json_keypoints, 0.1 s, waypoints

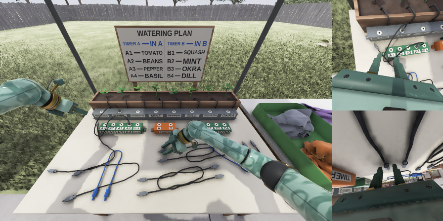R 445 8 23, -10 69 -72, -99 -15 -1, 28. L 557 419 195, 47 -17 -87, -34 -94 0, 34. Base. Head 0 43. Camera 159 0 573, 73 0 -68, 0 -100 0
{"right": {"points": [456.9, -74.8, 108.6, 469.1, 11.7, 22.8, 421.9, 4.5, 22.2]}, "left": {"points": [501.1, 439.2, 299.6, 548.1, 394.1, 195.3, 566.4, 444.6, 195.5]}, "base": [0.0, 0.0, 0.000], "head": [-0.002, 0.750]}

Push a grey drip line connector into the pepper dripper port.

{"right": {"points": [457.2, -75.1, 105.4, 469.6, 11.3, 19.5, 422.4, 4.2, 18.9]}, "left": {"points": [500.1, 438.9, 298.8, 547.7, 393.5, 194.9, 565.7, 444.1, 194.9]}, "base": [0.2, -0.2, 0.000], "head": [-0.008, 0.751]}
